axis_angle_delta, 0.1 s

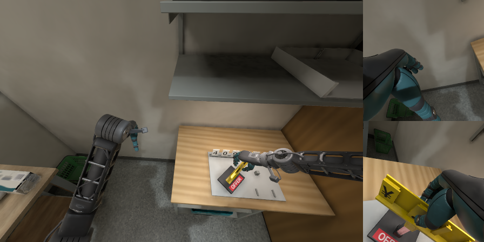R 414 -403 219, 0 4 -100, 86 50 2, 26, tips 15 26 124, 20 68 125, 4 67 125, -13 68 121. L 619 89 391, 0 0 -100, -100 0 0, 96, tips 15 12 123, 21 -106 124, 4 -106 125, -13 -107 122. Base. Camera 237 -22 859, 67 -19 -72, -28 -96 0

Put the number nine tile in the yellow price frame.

right position: 0.0 -0.1 1.8; gripper: 2.6; thumb: 0.0 0.0 0.0; index: 0.0 0.0 0.0; middle: 0.0 0.0 0.0; ring: 0.0 0.0 0.0
left position: 0.0 0.0 0.0
base: 0.0 0.0 0.0
